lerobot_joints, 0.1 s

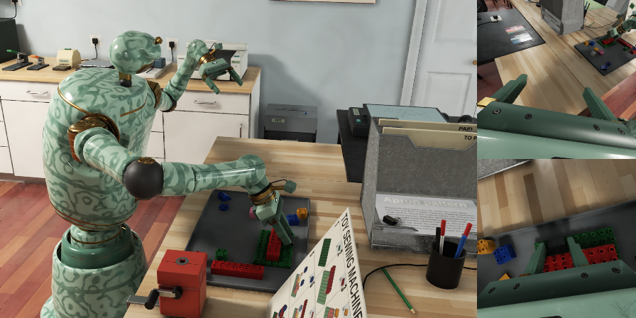R joints 111 49 -102 96 -135 72 38, 677 -279 32, 52 -2 -85, -5 -100 0, 42. L joints 7 65 63 130 -106 108 -45, 415 379 263, 67 -48 -56, -64 -76 -11, 110. Torso joints 166. Base. Camera 677 -1387 720, -11 91 -39, 99 13 2
{"right_j1.pos": 110.7, "right_j2.pos": 49.3, "right_j3.pos": -102.2, "right_j4.pos": 96.0, "right_j5.pos": -135.4, "right_j6.pos": 71.8, "right_j7.pos": 38.3, "right_grip.pos": 39, "left_j1.pos": 7.3, "left_j2.pos": 64.6, "left_j3.pos": 62.8, "left_j4.pos": 130.0, "left_j5.pos": -106.4, "left_j6.pos": 107.7, "left_j7.pos": -45.1, "left_grip.pos": 100, "t1.pos": 165.7, "forward.pos": 0.0, "left.pos": 0.0, "turn_left.pos": 0.0}

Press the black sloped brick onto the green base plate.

{"right_j1.pos": 110.8, "right_j2.pos": 49.2, "right_j3.pos": -102.2, "right_j4.pos": 96.1, "right_j5.pos": -135.4, "right_j6.pos": 71.9, "right_j7.pos": 38.4, "right_grip.pos": 39, "left_j1.pos": 7.3, "left_j2.pos": 64.5, "left_j3.pos": 62.7, "left_j4.pos": 130.0, "left_j5.pos": -106.4, "left_j6.pos": 107.6, "left_j7.pos": -45.2, "left_grip.pos": 100, "t1.pos": 165.9, "forward.pos": 0.0, "left.pos": 0.0, "turn_left.pos": 0.0}
